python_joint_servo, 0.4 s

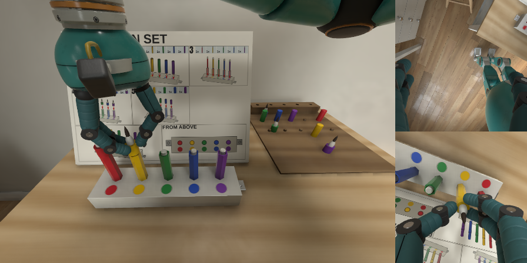R joints 73 30 -59 103 73 -100 -8, 391 -11 128, 0 4 -100, -1 100 4, 8, tips 0 -13 145, 12 11 146, -12 12 146. L joints 6 129 23 107 -47 94 -60, 313 358 418, 0 -1 -100, 1 -100 1, 126, tips 0 75 145, 12 -74 147, -12 -74 147. Torso joints 486. Base. Head -24 37. Camera 188 -35 277, 73 -33 -60, -41 -91 0
right.servo_j([1.269, 0.519, -1.027, 1.806, 1.277, -1.739, -0.146])
right.gripper.move(0.008)
right.move_thumb(0.000, -0.013, 0.145)
right.move_index(0.012, 0.011, 0.146)
right.move_middle(-0.012, 0.012, 0.146)
left.servo_j([0.100, 2.253, 0.394, 1.876, -0.814, 1.637, -1.052])
left.gripper.move(0.126)
left.move_thumb(0.000, 0.075, 0.145)
left.move_index(0.012, -0.074, 0.147)
left.move_middle(-0.012, -0.074, 0.147)
torso.move(0.486)
base.move(0.000, 0.000, 0.000)
head.move(-0.420, 0.640)

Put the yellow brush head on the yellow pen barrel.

right.servo_j([1.284, 0.523, -1.055, 1.830, 1.258, -1.732, 0.776])
right.gripper.move(0.000)
right.move_thumb(0.000, 0.000, 0.139)
right.move_index(0.012, 0.002, 0.142)
right.move_middle(-0.012, -0.001, 0.141)
left.servo_j([0.104, 2.252, 0.394, 1.875, -0.815, 1.640, -1.051])
